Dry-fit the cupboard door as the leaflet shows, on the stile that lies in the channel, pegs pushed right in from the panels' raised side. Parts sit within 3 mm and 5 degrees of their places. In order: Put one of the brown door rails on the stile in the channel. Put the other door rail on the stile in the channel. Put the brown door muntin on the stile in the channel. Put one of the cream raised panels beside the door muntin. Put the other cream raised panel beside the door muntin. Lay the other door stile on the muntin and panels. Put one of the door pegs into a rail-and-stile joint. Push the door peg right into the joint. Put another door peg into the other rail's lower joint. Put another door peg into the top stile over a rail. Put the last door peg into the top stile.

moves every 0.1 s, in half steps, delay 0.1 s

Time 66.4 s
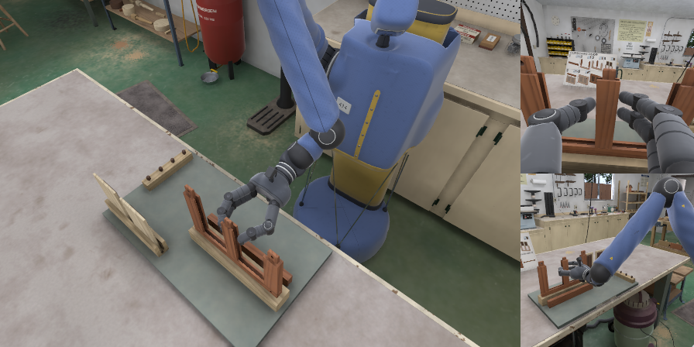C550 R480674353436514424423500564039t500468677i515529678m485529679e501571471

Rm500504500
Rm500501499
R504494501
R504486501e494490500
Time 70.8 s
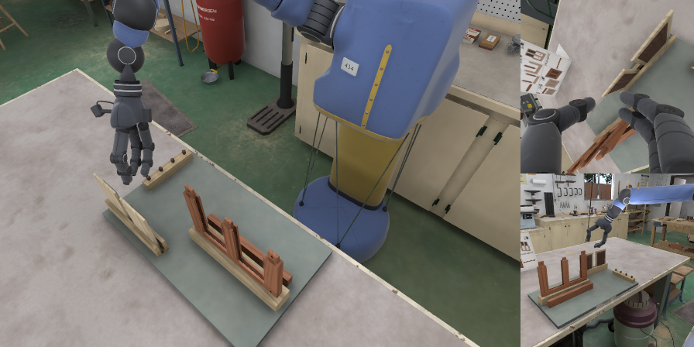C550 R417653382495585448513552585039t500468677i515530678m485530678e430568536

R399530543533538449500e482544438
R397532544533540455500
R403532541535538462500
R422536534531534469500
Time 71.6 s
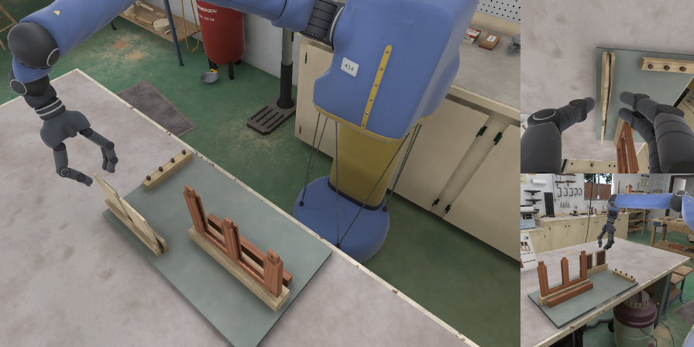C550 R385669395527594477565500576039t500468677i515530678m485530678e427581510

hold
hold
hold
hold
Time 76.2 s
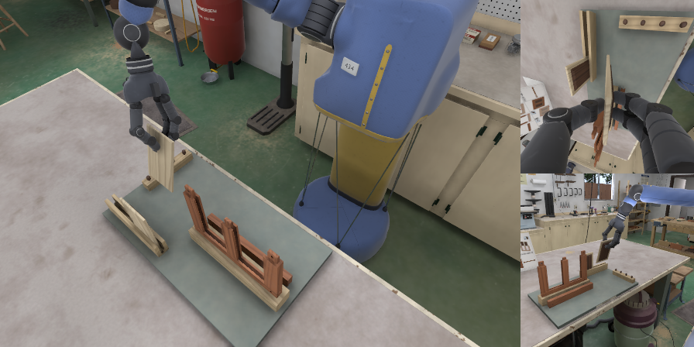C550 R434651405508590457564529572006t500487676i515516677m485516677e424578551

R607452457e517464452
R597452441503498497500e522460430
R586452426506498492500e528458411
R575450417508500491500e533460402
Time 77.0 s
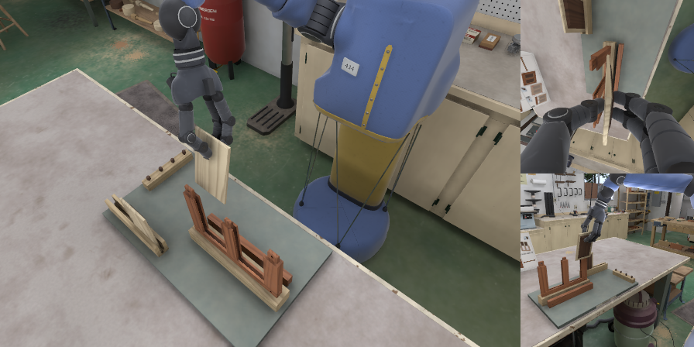C550 R469632380512592462565521573006t500487676i515516677m485516677e438559517

R553452400512500489500e566478381
R553452400512500489500e577478377
R551458405511500491500e584482382
R549466411511502491500e588490386
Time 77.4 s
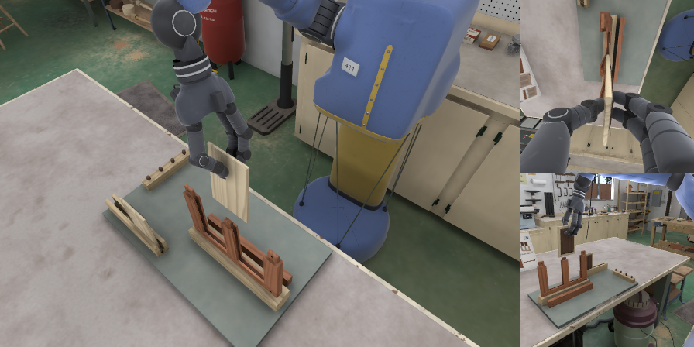C550 R482621355522594473566506575006t500487676i515516677m485516677e454553490

R536492436508502494500
R521520463
R509518486500500500500
R503504500
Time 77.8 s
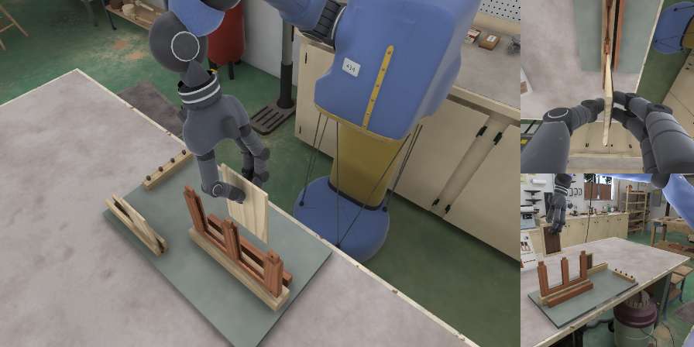C550 R489620340526594479567498575006t500487676i515516677m485516677e467552472

hold
hold
hold
hold
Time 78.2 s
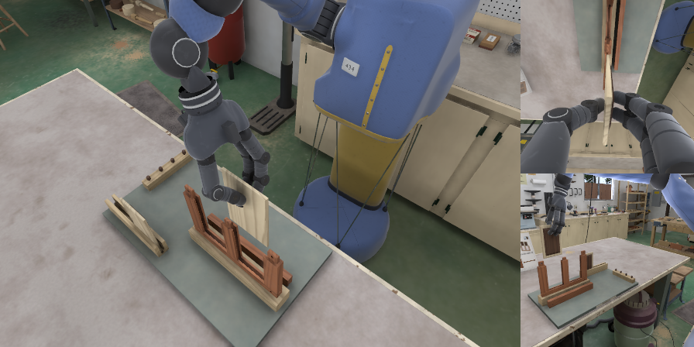C550 R489621340527594479566498575006t500487676i515516677m485516677e467553471

R503500500
hold
hold
hold
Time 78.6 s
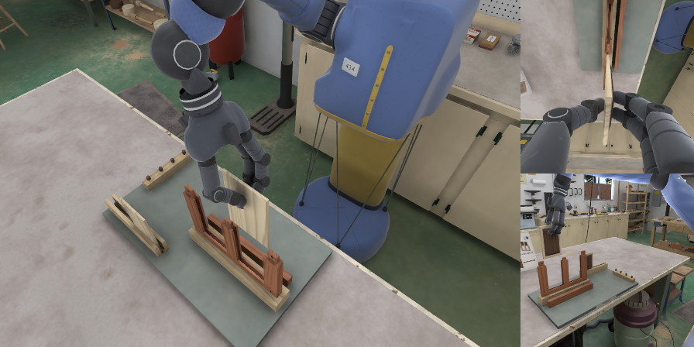C550 R490621340526594479566498575006t500487676i515516677m485516677e467553471

hold
R502502501498500499500
R499508504500500497500
R499514504
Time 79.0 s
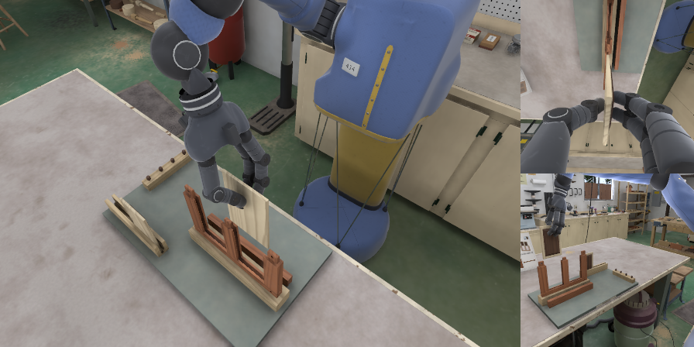C550 R489622340527594479566498575006t500487676i515516677m485516677e466553472

R502516501
R506518500
R506516500
R504508501
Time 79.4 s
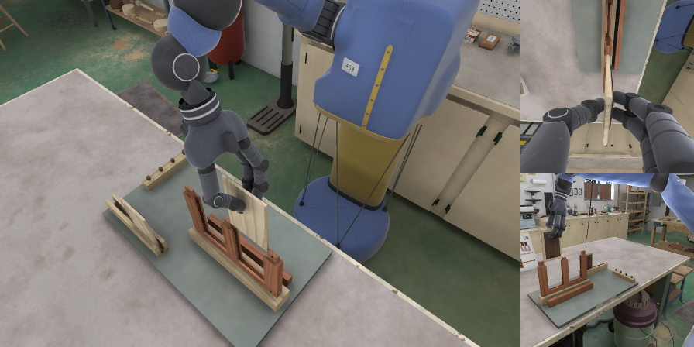C550 R489626340528594479566497575006t500487676i515516677m485516677e464556472

R504502501
R504498501
hold
R503498500
R503508500
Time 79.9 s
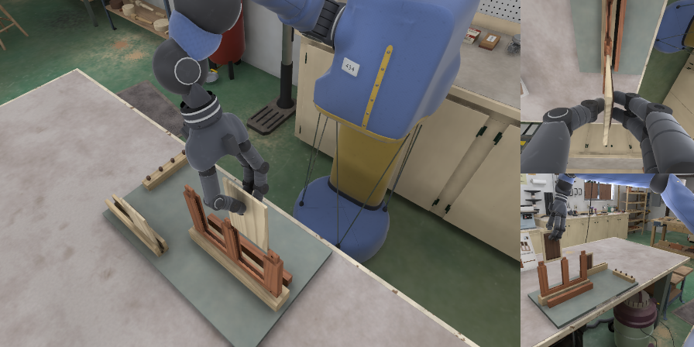C550 R489627340528594479566497575006t500487676i515516677m485516677e463557472

R504518501
R504520501
R503518500
R504510501
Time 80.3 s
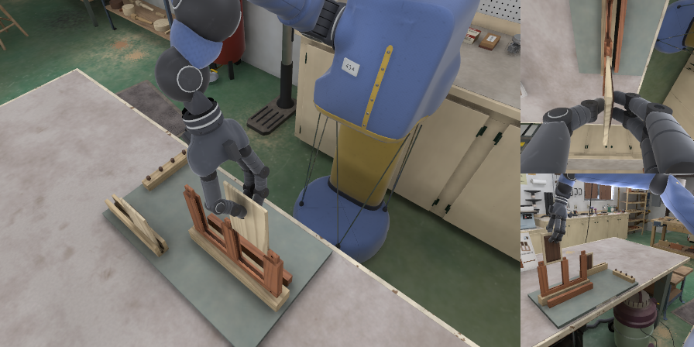C550 R489630340528594479566497575006t500487676i515516677m485516677e461559472

hold
hold
hold
R502496501
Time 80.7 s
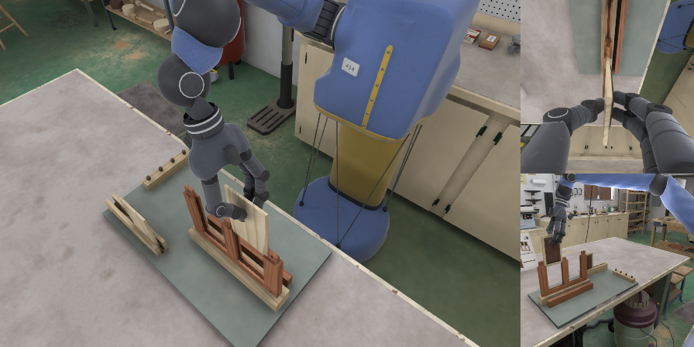C550 R489632340528594479566497575006t500487676i515516677m485516677e460560472

hold
hold
R502496501
hold
hold
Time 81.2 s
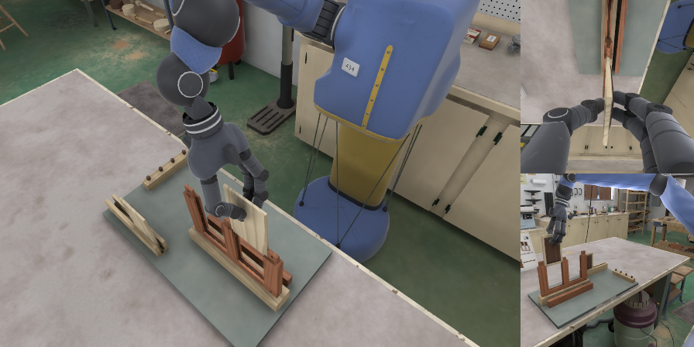C550 R489632340528594479566497575006t500487676i515516677m485516677e460560472

R504496501
hold
R504512501
R504538501
R503556500
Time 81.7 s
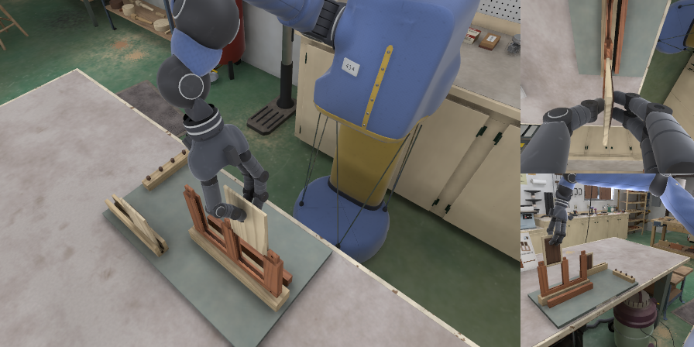C550 R489635340528594479566497575006t500487676i515516677m485516677e460560472

R501562498
R504564501
R504566501
R503564503e478536495
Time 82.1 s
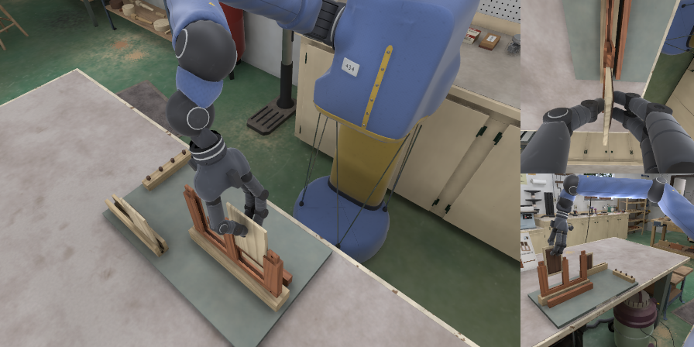C550 R489649340528594479566497575006t500487676i515516677m485516677e454568471

R502564501
R503558500
R504552501
R504538501
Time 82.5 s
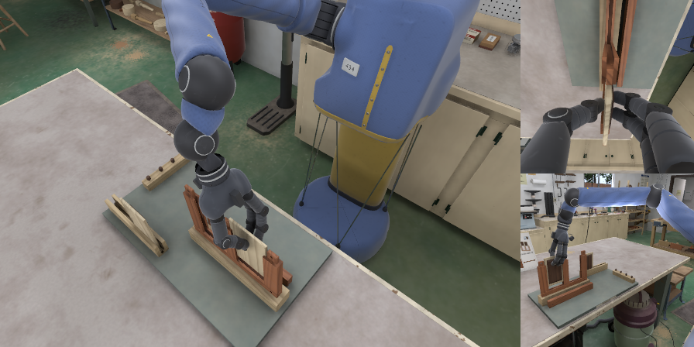C550 R489662340528594479566497575006t500487676i515516677m485516677e450575470

R503528500
R503516500
R503504503
hold
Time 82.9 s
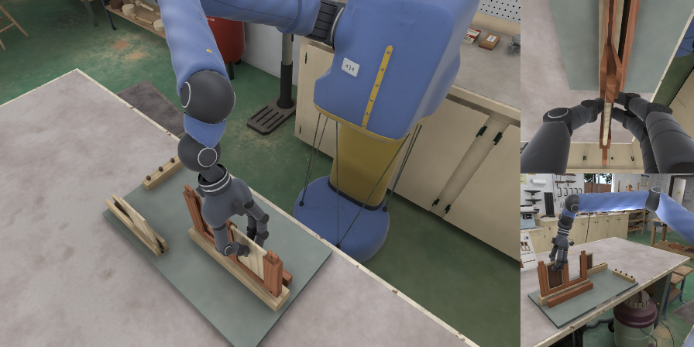C550 R489669340528594479566497575006t500487676i515516677m485516677e448579469

hold
R503500500
Rt500511495i500490496m500491496
R503498500t500499500i500499500m500499500
Rt500498500i500501500m500501500
Rt500498500i500503500m500503500
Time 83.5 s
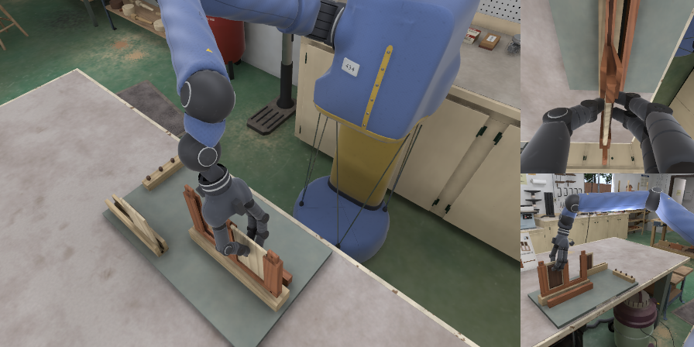C550 R489669340528594479566497575008t500486676i515516678m485517677e448579469

Rt500497500i500504500m500504500
Rt500492500i500506500m500507500
R504496501i500505500m500505500
Ri500503500m500502500
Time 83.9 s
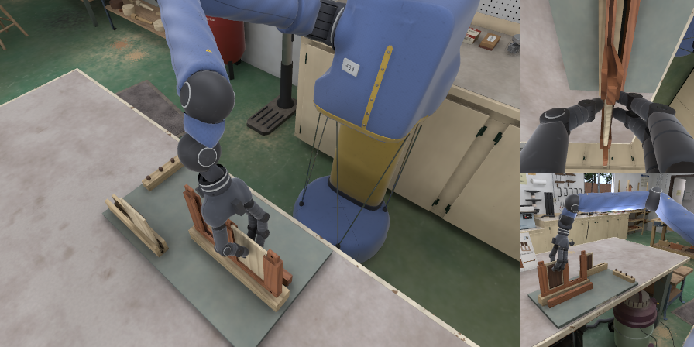C550 R489669340528594479566497575017t500481676i515520678m485521678e448580469

hold
R506496500
hold
hold
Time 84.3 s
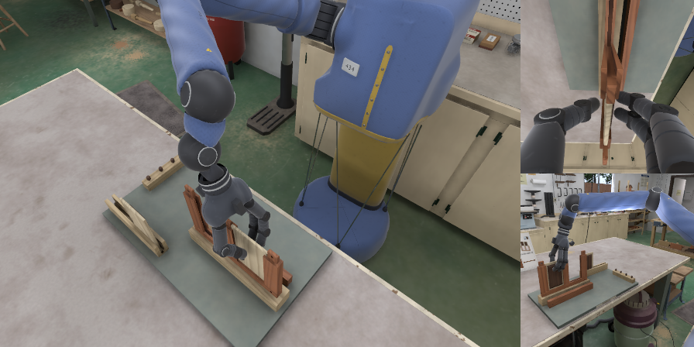C550 R489669340528594479566497575024t500476676i515523678m485523677e448579469

hold
R495464509t500492500i500508500m500508500
R482430521499500502500
R465416541492500506500e488456558
